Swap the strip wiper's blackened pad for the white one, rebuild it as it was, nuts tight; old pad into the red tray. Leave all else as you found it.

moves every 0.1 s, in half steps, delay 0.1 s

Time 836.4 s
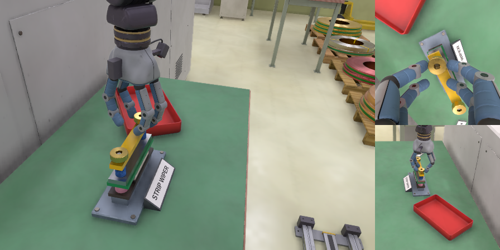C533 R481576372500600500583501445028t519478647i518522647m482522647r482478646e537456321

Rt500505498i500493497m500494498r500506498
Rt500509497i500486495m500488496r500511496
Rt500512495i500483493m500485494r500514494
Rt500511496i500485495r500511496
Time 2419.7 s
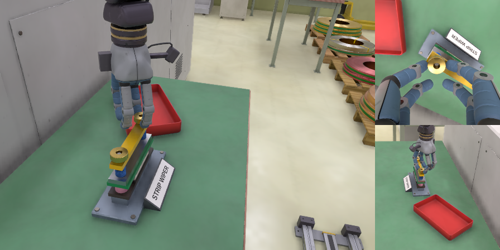C533 R479576374500600500529501404029t518477647i518522646m482517645r482483645e536457323

R500500516498608500500t500494500i500506501m500508501r500491501
R502500516498610498500t500494499i500506500m500509501r500491501
R506500515500610498500t500497499i500503500m500508500
R508500515500610500500m500505500r500496500
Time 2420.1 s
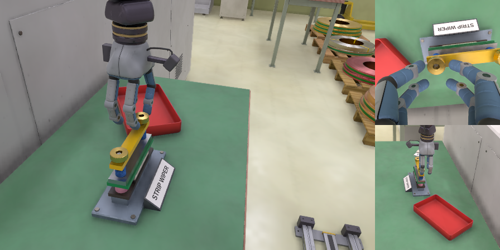C533 R479576378500600500455500411041t518471647i518528647m482525646r482475646e535458325

R512500513500610500500
R513500511498610500500r500498500
R515502508498610500500
R515500504498610500500
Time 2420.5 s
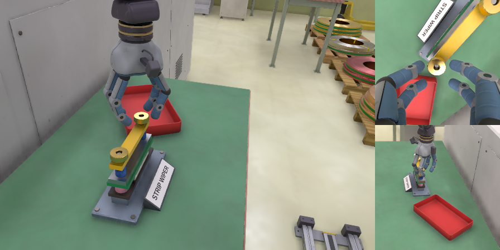C533 R481576380500600500409500458040t518471646i518528647m482527646r482473646e536458326

R516500502500608500500
R518500498500608500500
R518500496498610500500
R515500492498610500500
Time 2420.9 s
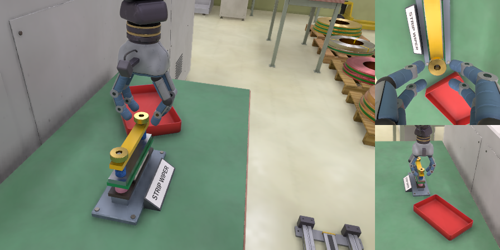C533 R485576380500600500406500533040t518472646i518528647m482528646r482472646e538457325

R511500491498610498500
R509500489500602498500
R505500491500566500500
R504500496500528500500
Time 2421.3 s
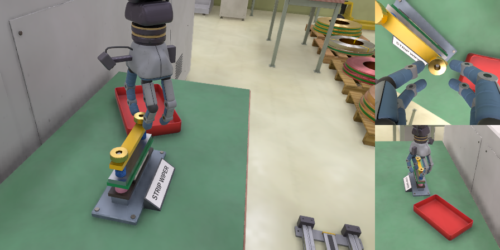C533 R487576378500600500451500587040t518472646i518528647m482528646r482472646e539456324

hold
hold
Rt500501500i500498500m500499500r500501500
Rt500505500i500495500m500496500r500505500
Rt500508500i500495500m500492500r500508500
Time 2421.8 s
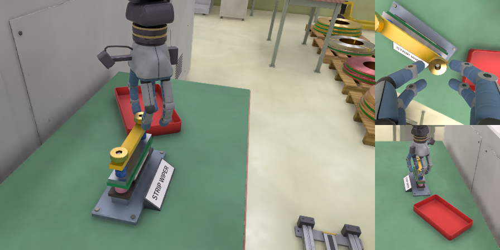C533 R487576378500600500456500590038t518473646i518526647m482527646r482473646e540456324

Rt500505500i500495500m500496500r500504500
Rt500505500i500495500m500496500r500504500
Rt500504500i500495500m500496500r500504500
Rt500504499i500494498m500495499r500505499
Rt500507498i500488496m500490497r500510497
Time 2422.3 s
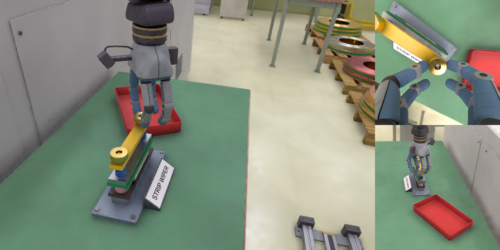C533 R487576378500600500456500590027t518479647i518522647m482520646r482480646e540456324

R500500500500498500500t500511495i500483493m500486494r500514494
R498500502500490500500i500484494m500488496
R498500502500478500500t500512496i500482494m500491497r500509497
R496500504500460500500
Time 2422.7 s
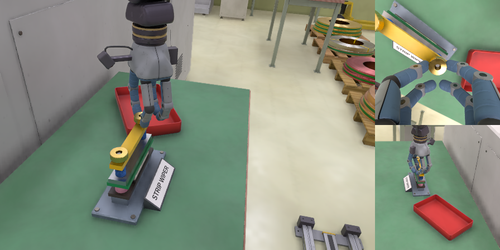C533 R487576378500600500452500588024t518480646i518520646m482507642r482493641e539456324

R495498507500440500500
R489498509500416502500
R487500510502398502500i500484495m500499500r500502500
R485500508502388500500t499510497i500485495r500500501
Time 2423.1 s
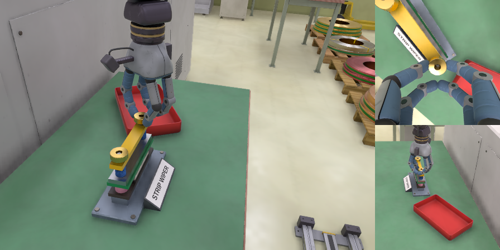C533 R486576379500600500418500557023t519481646i518520646m482507642r482493642e538457325

R485498508502386500500t499509497i500488496m500501501r500499501
R485500506502386500500t499508498i500489497m500502501r500498501
R484500500502386502500t499507498i501492497m500504501r500496501
R483500496500386500500t499506498i501493498m500505501r500495501
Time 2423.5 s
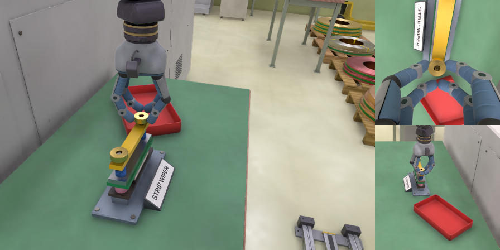C533 R482576380500600500402500481024t520480647i518520647m482508643r482492643e537458326

R485500492500386500500t499505499i501495499m500506502r500494502
R485500492502386500500t499505498i501494498m500504501r500496501
R488498487502386502500t499508497i501492497m500499500r500501500
R492500485500386502500i501490497m500497499r500503499
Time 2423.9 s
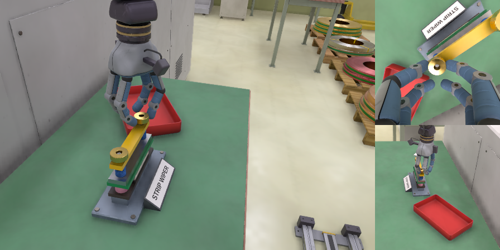C533 R480576378500600500444500417025t519479647i518520647m482514645r482487645e535458325

R494500483500388500500t499511496i501487496m500493498r500506498
R498500482502388500500t499513496i501484495m500492497r500508497
R500500482502390500500i501484494
R504500485500406500500t499511496i501486495m500498499r500503499
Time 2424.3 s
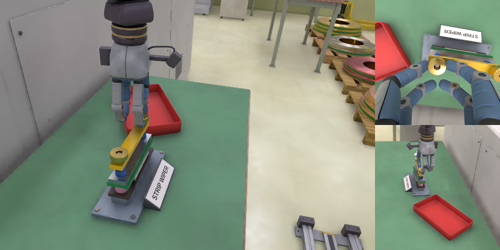C533 R479576375500600500519500402024t519480647i518520646m482507642r482493643e535457323

R505500489500430500500t499510496i501488496m500501500r500499500
R503500494500460500500t500508497i501491497m500504501r500496501
Rt500507498i501492498m500504502r500495502
Ri501492498
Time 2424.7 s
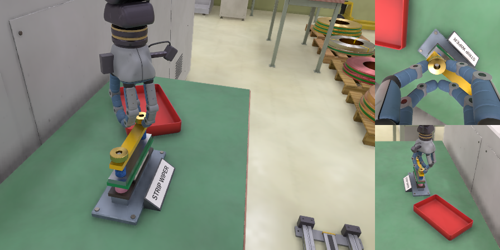C533 R480576373500600500558500419024t519480647i518520646m482509643r482491643e536457322

Rt499510497i501490497m500499500r500501500
Rt499508497i501492497
R500500500500506500500t500503499i500497499m500499499r500501499
R500500502500514500500t500499500i500501500m500501500r500499500
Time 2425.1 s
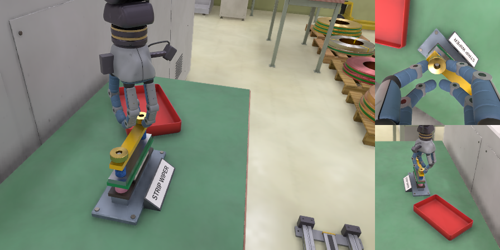C533 R480576373500600500557500418025t519479647i518520646m482509643r482491643e536457322

R498500504500528500500m500502500r500498500
R497500506500546500500t500499500i500501500m500503501r500497501
R497500510500574500500t500499500i500501500
R498500514498598500500t500497500i500503500m500504501r500496501
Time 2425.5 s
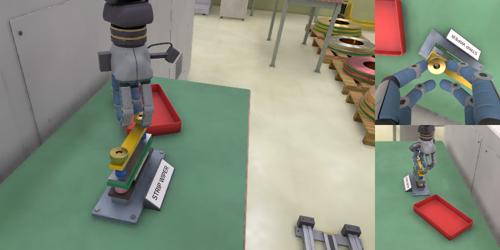C533 R479576374500600500528500404029t519477647i518522647m482512644r482488644e535457323

R500500518498612500500t500494499i500507500m500511501r500489501
R502500518498616500500t500494500m500513502r500487502
R506500515500616500500t500497500i500504500m500512502r500488502
R510500515500616500500
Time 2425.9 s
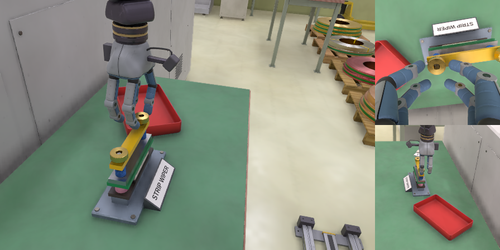C533 R479576378500600500451500413041t519471647i518528647m482523646r482477646e535458325

R514500513500616500500m500504501r500496501
R515500510498616500500
R515500506498616500500m500502500r500498500
R517502504498616498500
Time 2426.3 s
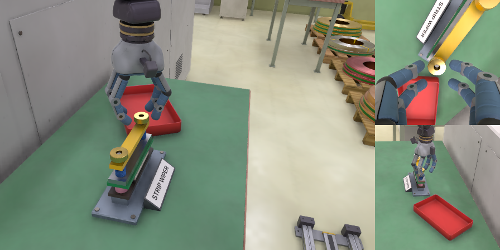C533 R482576380500600500403500476040t519471647i518528647m482527647r482473647e537458326

R518500500498616498500
R518500496500616500500
R515500492500616500500
R513502490500616500500
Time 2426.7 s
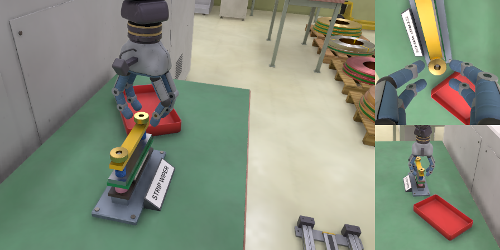C533 R486576379500600500416500554040t519471647i518528647m482528646r482472646e539457325

R511500489498616500500
R510498485498616500500
R506500483498616500500
R502500482500616500500
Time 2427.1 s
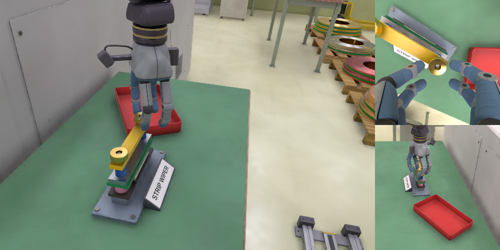C533 R488576377500600500481500598040t519471647i518528647m482528646r482472646e540455323

R498500482500616498500
R496500482498616498500
R492502485498616500500
R488500487500616500500
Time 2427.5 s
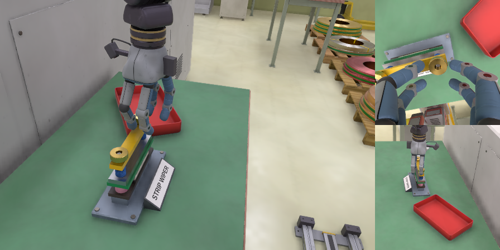C533 R487576373500600500559500581040t519471647i518528647m482528646r482472646e540455321

R485500490500616500500
R483500492500616500500
R483500496498616500500
R484500498498616500500
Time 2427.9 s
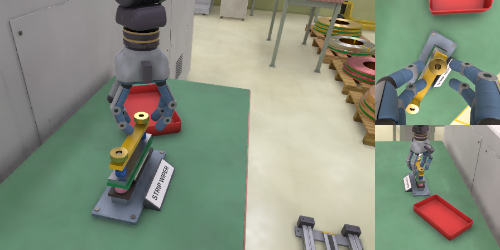C533 R484576371500600500597500523040t519471647i518528647m482528646r482472646e539455321

R484500502498616500500
R484500504500608500500
R490500503500570500500
R496500500500528500500
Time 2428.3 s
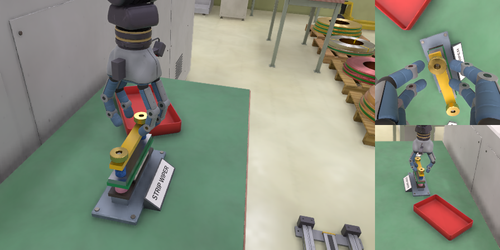C533 R481576372500600500585501447040t519471647i518528647m482528646r482472646e537456321

hold
hold
R500500500500500500500t500503500i500498500m500499500r500501500
Rt500506500i500495500m500495500r500505500
Rm500492500r500508500
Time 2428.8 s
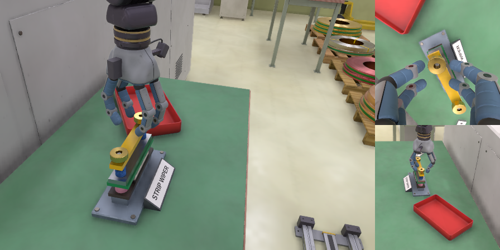C533 R481576372500600500583501445036t519474647i518526647m482527646r482473646e537456321

Rt500506500i500495500m500495500r500505500
Rt500506500i500495500m500495500r500505500
Ri500495500m500496500r500504500
Rt500504499i500495499m500496499r500505499
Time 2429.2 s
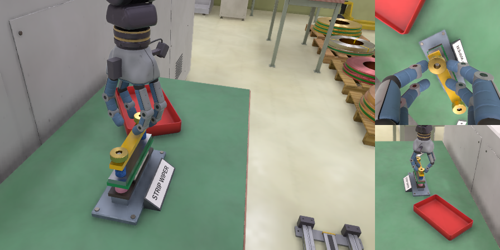C533 R481576372500600500583501445027t519479647i518522647m482521646r482479646e537456321

Rt500508497i500489496m500490497r500510497
Rt500512495i500484494m500486495r500514495
R502502500500490500500
R504500500500478500500t500513495i500483494m500491497r500509497
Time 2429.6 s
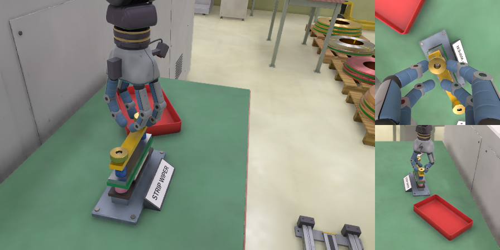C533 R481576372500600500585501447024t519480647i518521646m482508642r482492642e537456321

R506500497500458500500t500512496i500484495m500497499r500503499
R510500497500440500500t500510497i500486496m500500501r500500501
R514500496500414500500t499509497i500488496m500502501r500498501
R516500498502394500500t499508497i500490497m500503501r500497501
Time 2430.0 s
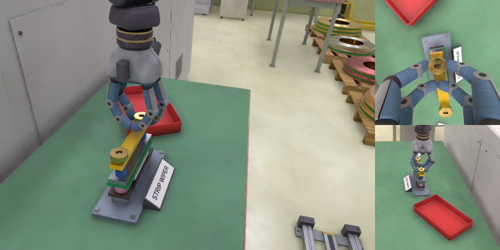C533 R483576371500600500599500484025t519480647i518521647m482508643r482492643e538455321

R518500502502384500500t499507498i500492498m500505502r500495502
R517498504502382500500t499505499i500494499m500506502r500494502
R515498510500382500500
R513500511500380500500
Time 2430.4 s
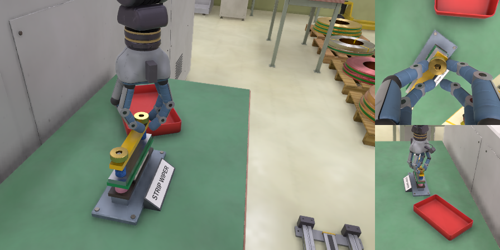C533 R486576372500600500579500561025t518480647i518522647m482513645r482487645e540455321

R510500515500380500500t500504499
R508500515502380500500i500494498m500502500r500498500
R504500518502382502500t500503499m500502501
R500500518500382500500i500495498r500498501
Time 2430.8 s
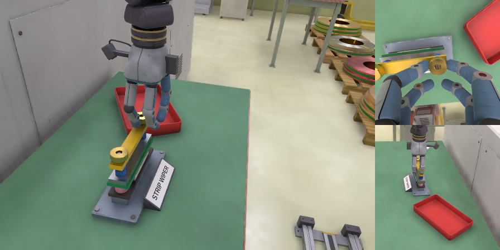C533 R488576375500600500508500600026t519480647i518522647m482515645r482485645e540455322

R498500518500382500500t500504498i500493497m500500501r500500501
R494500517502382500500t500505498i500493498m500499499r500501500
R492498515502382500500
R487500512502380500500
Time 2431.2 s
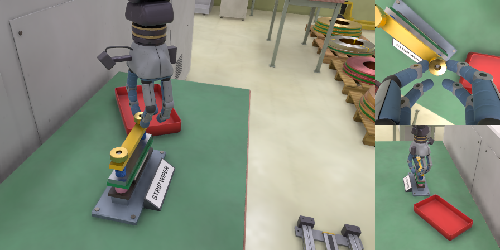C533 R487576379500600500432500574025t519480647i518521647m482515645r482485645e539456324

R485500510500380500500m500499500
R483500508500382500500t499506498i500491497m500498499r500502499
R482500504500382500500t499508498i500489497m500496499r500504499
R482500498500382502500t499506499i501492498m500499500r500502500
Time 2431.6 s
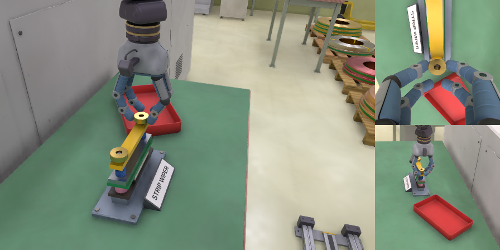C533 R484576380500600500401500510025t519480647i518521646m482514644r482486645e538458326

R481500496502382502500t499508498i501491498m500498500r500502500
R483500492502382500500t500506498i501493498m500501501r500499500
R485500490502380500500i501494498m500502500r500498500
R486500487500380500500t499506498i501495498
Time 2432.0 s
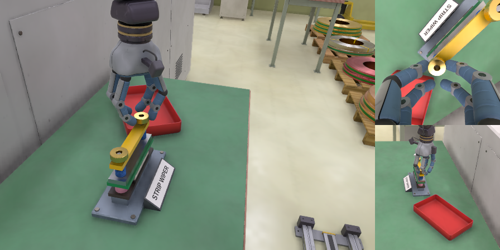C533 R480576379500600500425500434025t519479647i518520647m482512645r482488645e536458325

R492498483500382502500i501494498m500502500
R492498483500382502500
R498500482502382500500t500507498i501493498m500499500r500501500
R500500482502386500500t500509497i501491497m500496499r500504499
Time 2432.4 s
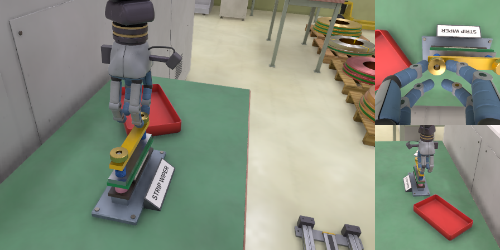C533 R479576376500600500508500400025t519479647i518520646m482514645r482486645e535458324

R504500483500404500500i501491497m500497499r500503499
R505500489500428500500t499507498i501493498m500499500r500501500
R501500494500460500500i501493498
Rt499506498i501494499m500502501r500497501
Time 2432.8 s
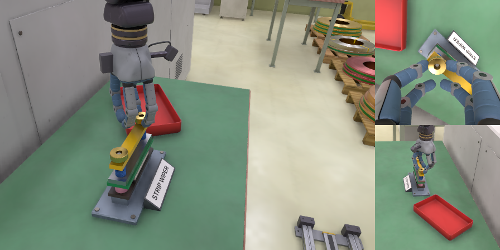C533 R480576373500600500557500418025t519479647i518520646m482512644r482488644e536457322

R500500498i501495499m500503501
Ri501495499m500502501
Rt500504499i501496499r500499500
R500500500500506500500t500502500i500499500m500499500r500501500
R498500502500514500500t500499500i500501500r500501500
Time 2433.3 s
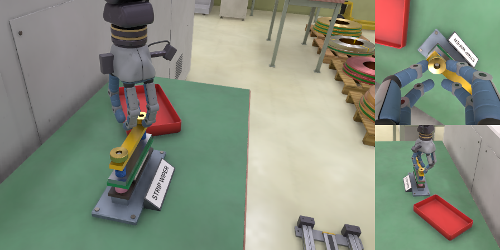C533 R480576373500600500557500418026t519479647i518521647m482514645r482486645e536457322

R498500504500528500500m500500499r500500499
R497500506500544500500i500501500r500499500
R497500510498574500500t500499500i500501500m500502500r500498500
R498500514498598500500t500497500i500503500m500504501r500496501
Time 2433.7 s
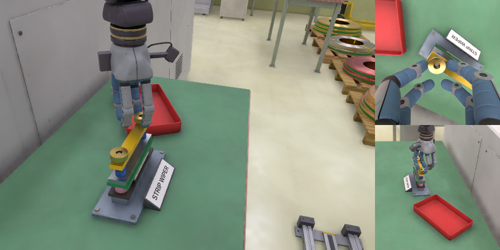C533 R479576374500600500528500404029t519477648i518522647m482514644r482486645e535457323

R500500516500610500500t500494499i500507500m500510501r500490501
R502500516500614500500t500494499i500507500m500511501r500488501
R506502517500614500500t500497499i500504500m500510501r500490501
R510502515498614500500r500494501
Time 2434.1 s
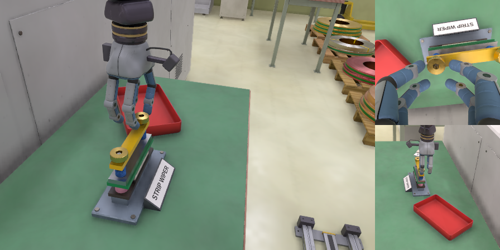C533 R479576377500600500461500408040t519472647i518528647m482523646r482477646e535458324

R512500513498614500500m500504501r500497501
R515500510498614500500
R515500508500614500500r500499500
R517500504500614498500
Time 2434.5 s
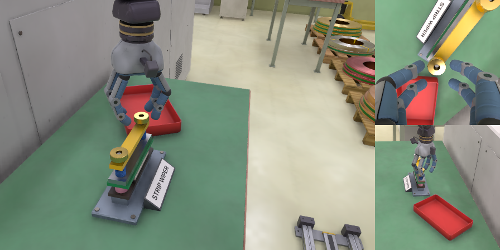C533 R482576380500600500407500463041t519472646i518529647m482528647r482473647e536458326

R518500500500614498500
R518500498498614500500
R515500494498614500500
R513500490498614500500
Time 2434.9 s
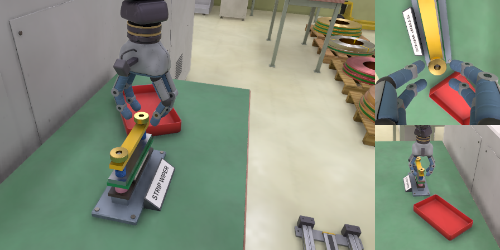C533 R486576380500600500414500550041t519472646i518529647m482528647r482472646e538457325

R511500487500614500500
R511500487500608500500
R507502491500570500500
R502500496500528500500
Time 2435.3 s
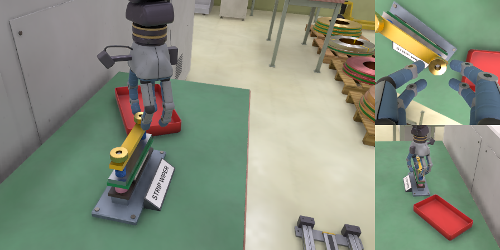C533 R488576377500600500465500594041t519472646i518529647m482528647r482472646e540456324

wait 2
Rt500501500i500498500m500498500r500501500
Rt500505500i500495500m500495500r500505500
Rt500508500i500494500
Rt500505500i500495500m500495500r500505500
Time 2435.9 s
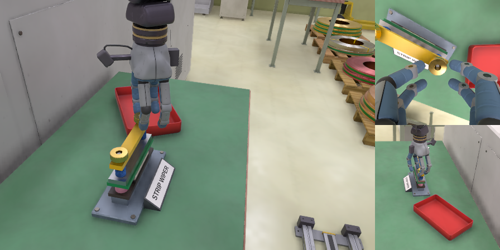C533 R487576377500600500467500594036t519474646i518526647m482525647r482475646e540456323

Rt500505500i500494500m500495500r500505500
Rt500504500i500495500m500495500r500505500
Rt500502499i500496498m500497499r500503499
Rt500505498i500491496m500493497r500507497
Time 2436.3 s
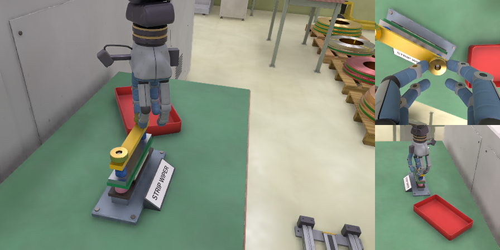C533 R487576377500600500467500594027t519479647i518522647m482520647r482480646e540456323

Rt500509497i500485495m500489496r500511496
Rt500509497i500485495m500489496r500511496
Rt500511497i500484495m500491497r500509497
R500500502500492500500i500483494
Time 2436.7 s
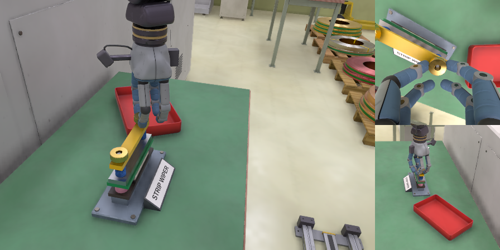C533 R487576377500600500467500594025t519480646i518521646m482509643r482491642e540456323

R500500504500478500500m500497499
R499500506500458500500t500511496
R495500509500438500500t499510496i500484495m500499500r500501500
R491500511500414500500i500485495
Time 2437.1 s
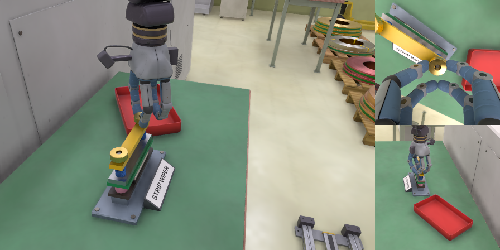C533 R487576378500600500454500589024t519481646i518521646m482507642r482493642e540456324

R487500512502394500500t499510497i500486496m500500501r500500501
R485500508502384500500t499509497i500487496r500499501
R485498508502382500500m500501500
R485498506500382500500i500489497m500501500r500499500
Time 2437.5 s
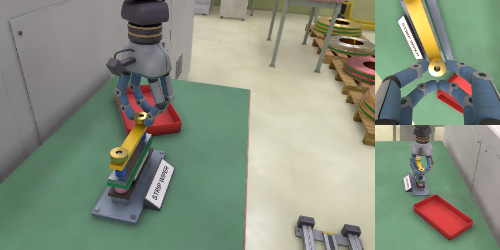C533 R484576380500600500405500530024t519480647i518520646m482507643r482492643e538457325

R482500500500382502500t499508497i500490497m500503500r500498500
R482500498502380502500t499507498i500491498m500503501r500497501
R483500492502380502500t500506498i500492498m500504502r500496502
R485500490502382500500t499509497i500489497m500499500r500500501
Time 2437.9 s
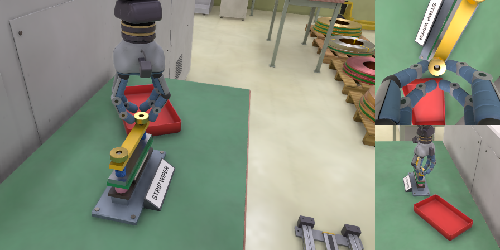C533 R482576380500600500409500460024t519480647i518520646m482510643r482491643e536458326

R486500485500382500500t499511496i500487496m500497499r500503499
R490500485502382500500t499507498i500492498m500501500r500499500
R490498485502382502500r500499500
R498500482500382500500t500506498i501494498m500504501r500496501
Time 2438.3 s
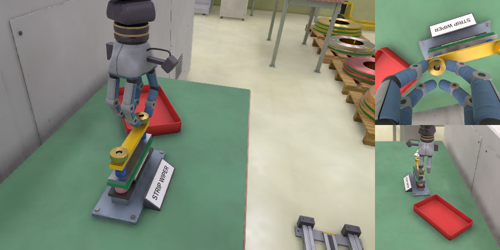C533 R479576377500600500468500405024t519480647i518520647m482509643r482491643e535458325

R502500482500384500500i501492498m500502501
R504500483500404500500t500508497i501491497m500500501r500499500
R505500487500430502500t499507498i501493498m500501501r500499501
R501500494500460500500t499509497i501490497m500498499r500502499
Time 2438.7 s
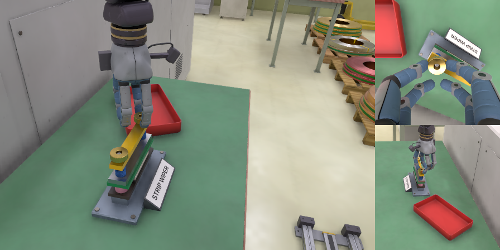C533 R479576374500600500543500410025t519479647i518520647m482512644r482487644e536457323

Ri501492497m500499499r500501499
Ri501491497m500498499r500502499
Rt500509497i501489496m500498499r500502499
Rt500508497i500491497m500497499r500502499
R500500500500506500500t500503499i500497499m500499500r500501500
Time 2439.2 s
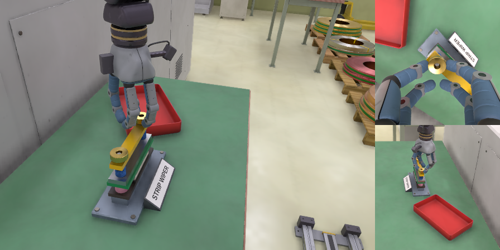C533 R480576373500600500558500419024t519480647i518520647m482510643r482489643e536457322

R500500500500514500500t500499500i500501500m500502500r500499500
R498500504500528500500m500503501r500498501
R497500506500546500500t500499500i500501500m500503501r500497501
R497500510500574500500i500501500m500503501
